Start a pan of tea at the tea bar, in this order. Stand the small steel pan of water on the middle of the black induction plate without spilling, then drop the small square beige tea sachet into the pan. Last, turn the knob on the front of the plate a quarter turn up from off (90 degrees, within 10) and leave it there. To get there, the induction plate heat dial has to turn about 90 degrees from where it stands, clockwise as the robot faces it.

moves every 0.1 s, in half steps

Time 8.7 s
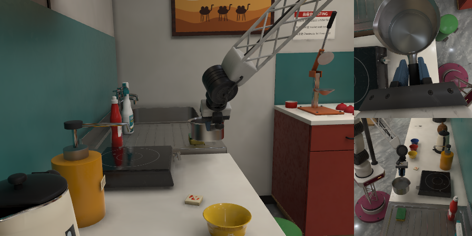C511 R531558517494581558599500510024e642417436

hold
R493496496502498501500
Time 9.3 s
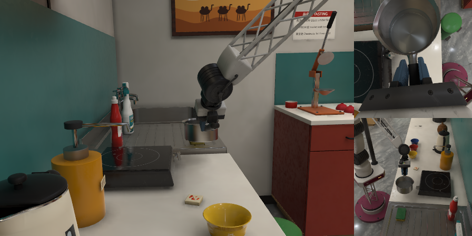C511 R524557513491583555599500516024e641418436

R438490466498480499500
R435490463500474500500
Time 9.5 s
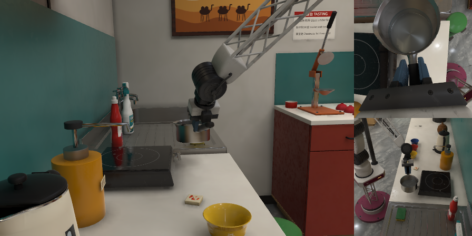C511 R517557509487584552597500524024e638418436

R434494459502470499500
R432496459504468501500
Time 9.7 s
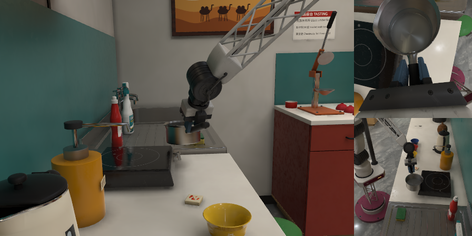C511 R510556505481585550593500536024e636419436

R433496461504466501500
R433496463504464501500
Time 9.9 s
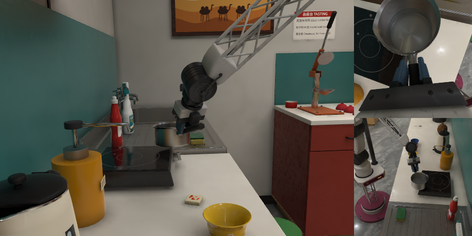C511 R503556501475584547588500548024e633419436

R432494466502466501500
R430494466502468501500
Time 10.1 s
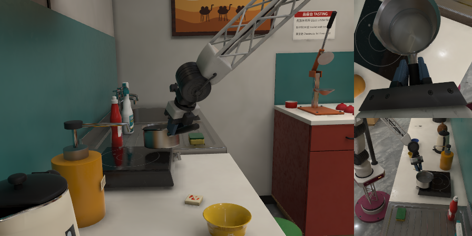C511 R495556497469585543581500559024e631420436

R430494466504470501500
R428494467504472501500
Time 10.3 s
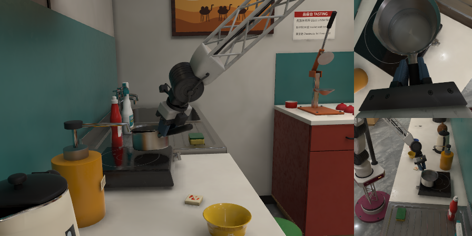C511 R488556493464584540574499567024e627421436

R428498467502474501500
R435508471503482503500
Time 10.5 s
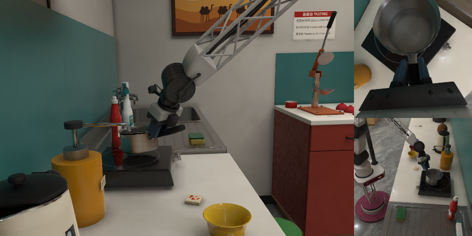C511 R480557490461585536567499574024e622422437

R450518477503488503500
R469526486
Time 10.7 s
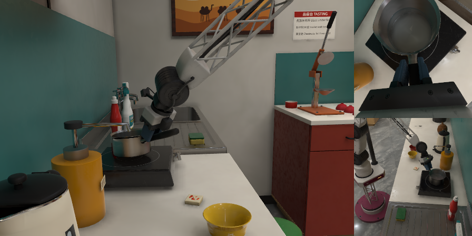C511 R475560488460585535564499576024e618423437

R488526495
R498520501
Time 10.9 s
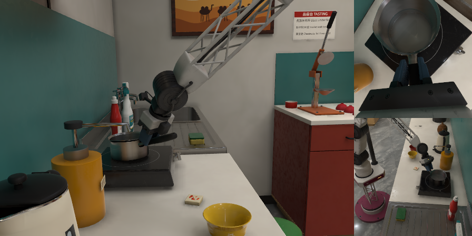C511 R474562488458584536565499576024e615424438

R502514499
R502510499
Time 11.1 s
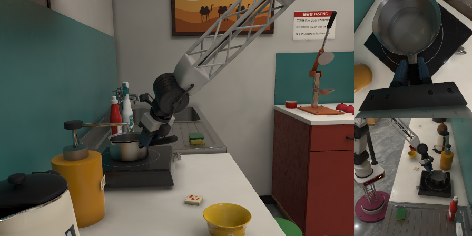C511 R474563487458583536565499576024e614425438

hold
hold
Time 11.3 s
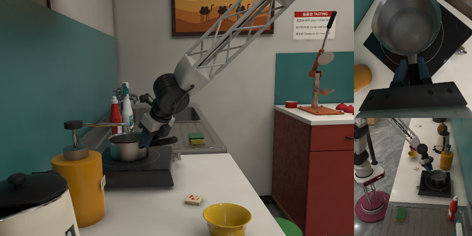C511 R475563487458583536565499576024e614425438

hold
R501504502495500497540
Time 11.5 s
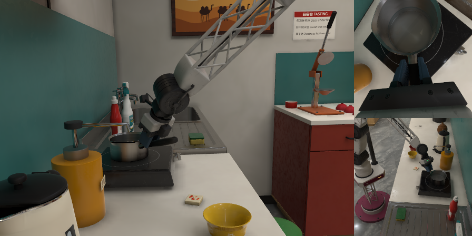C511 R475564487458583536564499576024e614425438

R499504502495500497540
R498502501498500499540
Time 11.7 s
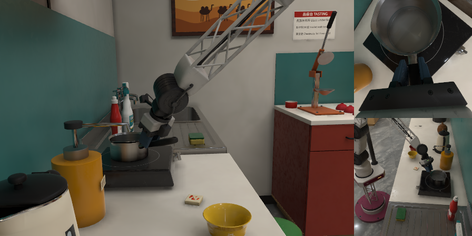C511 R474564488459584535564500576034e614425438

R500502500499500498539
hold
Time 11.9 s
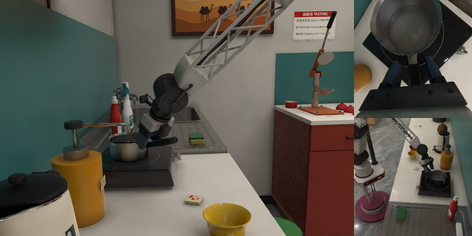C511 R475564488459584535564500576062e614425438

R500500500500500500500
hold
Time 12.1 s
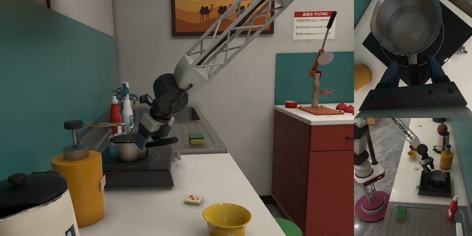C511 R474564488459584535564500576064e614425438

hold
hold
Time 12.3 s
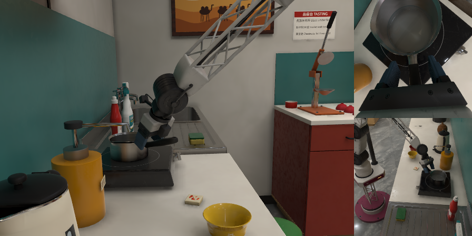C511 R474564488459584535564500576065e614425438

hold
hold
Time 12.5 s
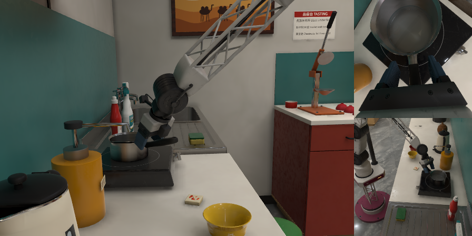C511 R474564488459584535564500576065e614425438

hold
R505490496
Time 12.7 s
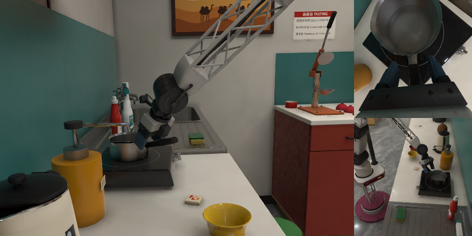C511 R475564488459584535564500576065e614425438

R512478490
R522458481
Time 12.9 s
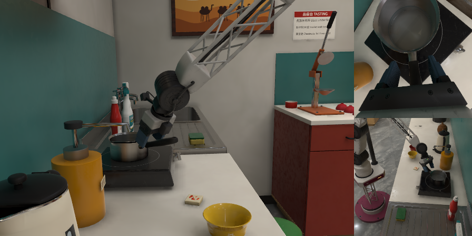C511 R476561486459584535564500576065e616424437

R533444470500498500500
R547442455501494502500
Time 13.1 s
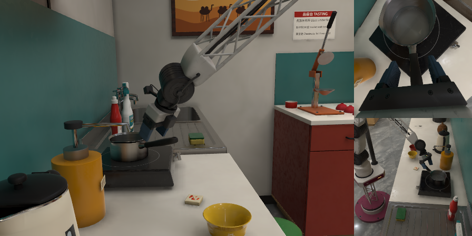C511 R480555483458584534564500577065e622422435

R560456441501490504500
R569474430501486504500
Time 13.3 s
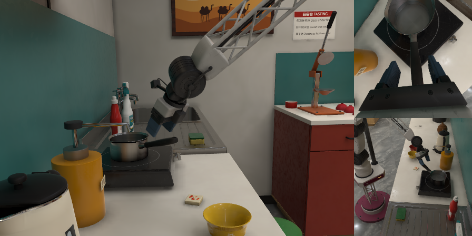C511 R487550476455583533560501580065e632419432

R572488425503482503500
R573504423503480503500
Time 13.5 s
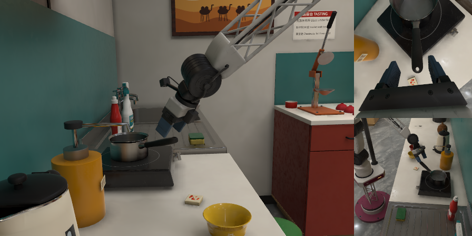C511 R495549468452582531555500584065e641417429

R573516423501480504500
R571530423501480504500
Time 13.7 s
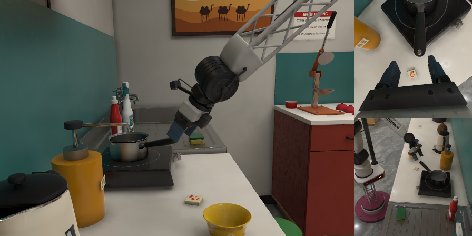C511 R502552459449581528548500587065e649416426

R567540429504482505500
R560554435503484503500
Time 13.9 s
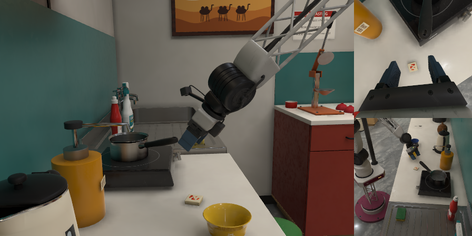C511 R509556452445580526543500590065e655416425

R548566444501486504500
R529574463501488502500
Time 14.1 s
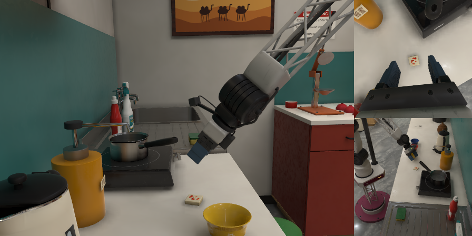C511 R514564447443579524538500592065e656416424

R510576483e455514503
R498560494500496500500e455516503
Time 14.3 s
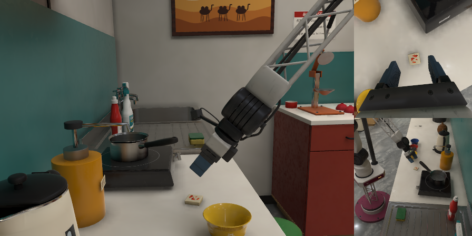C511 R514571445443579523537500593065e652418425

R496540499e471514502
R496518501e488510501
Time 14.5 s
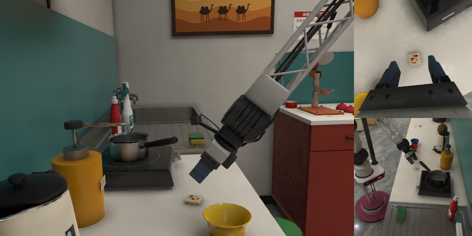C511 R514575445443579522536500593065e648420425

Re496504501
hold
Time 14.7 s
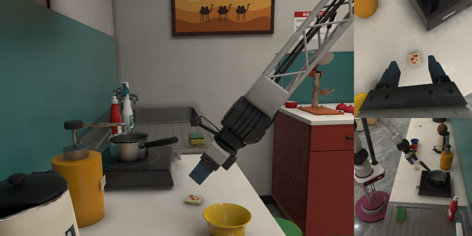C511 R514575445443579522536500593065e648420425

hold
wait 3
R496510501
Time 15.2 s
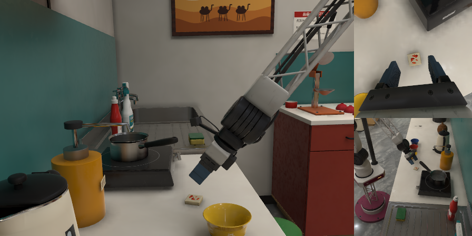C511 R514575445443579522536500593065e648420425

R492522502500498500500
R485538504498496501500
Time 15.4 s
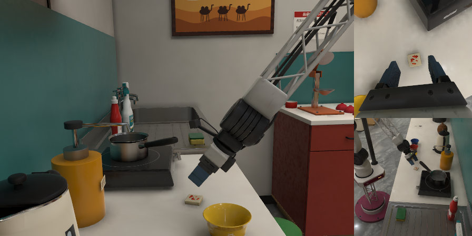C511 R513577446443579522535500594065e646421425

R479550506498494501500
R479552506500494500500
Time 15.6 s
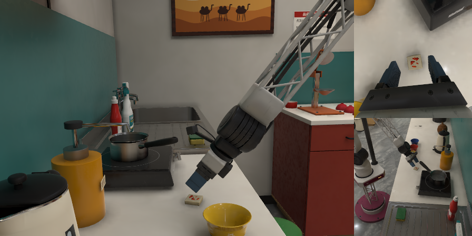C511 R510582446442579520533500594065e642425426

R483544507
R489532505
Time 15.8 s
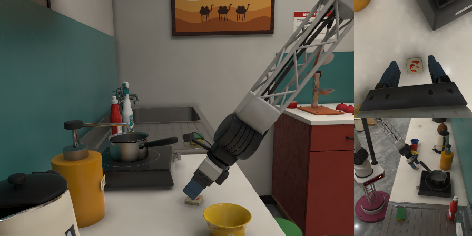C511 R508587447442579520532500595065e640429426

R490526503
R492520502
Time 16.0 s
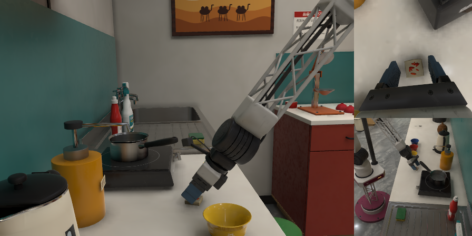C511 R507590447442579520532500595065e638432426

R496514501
R498506501
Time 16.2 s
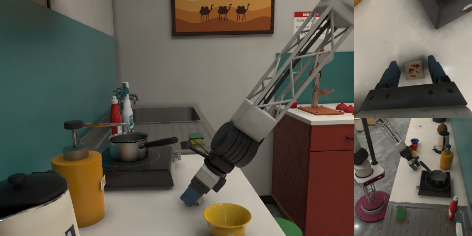C511 R507592447442579520532500595065e637433427

hold
hold
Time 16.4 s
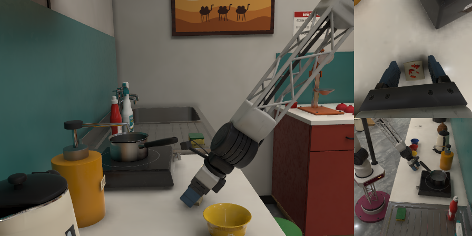C511 R507592447442579520532500595065e637434427

hold
R500500500500500500460
R500500500500500500460
R500500500500500500460
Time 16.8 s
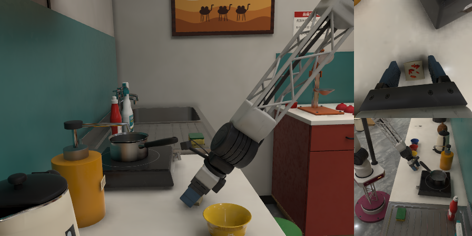C511 R507592448442579520532500595059e637434427

hold
R500500500500500500462
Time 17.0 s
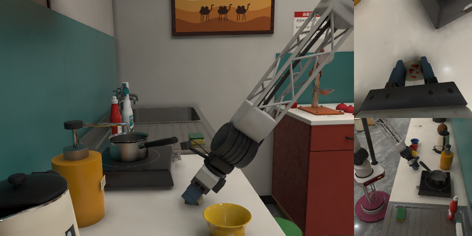C511 R507592447442579520532500595030e637434427

hold
hold
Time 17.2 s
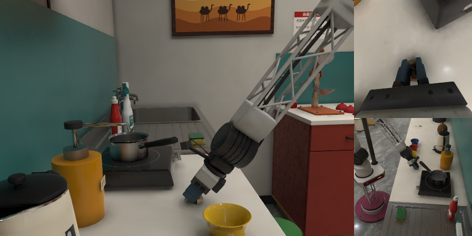C511 R507592447442579520532500595016e638434427

hold
hold
hold
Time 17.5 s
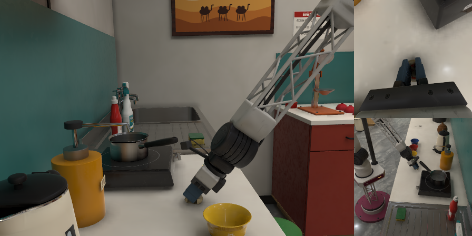C511 R507592447442579520532500595014e638434427

R500496500
R500486500
